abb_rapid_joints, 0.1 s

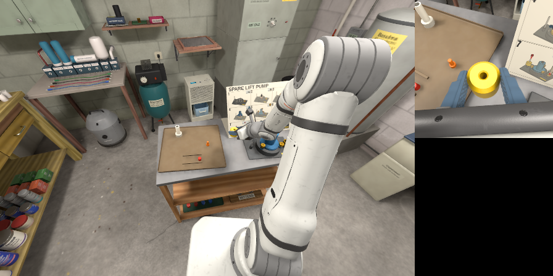R joints 10 24 130 105 37 34, 580 42 163, 59 49 -64, 64 -77 0, 43. Torso joints 500. Base. Camera 3 155 730, 67 4 -74, 6 -100 0
MoveAbsJ [9.8,23.8,129.8,105.4,37.3,34.2], vmax, fine, tool0;
g_MoveTo 43.1;
Set_torso [499.8];
Set_base [0.0,0.0,0.0];

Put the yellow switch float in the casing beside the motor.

MoveAbsJ [15.3,23.6,128.3,99.7,38.5,37.5], vmax, fine, tool0;
g_MoveTo 40.3;
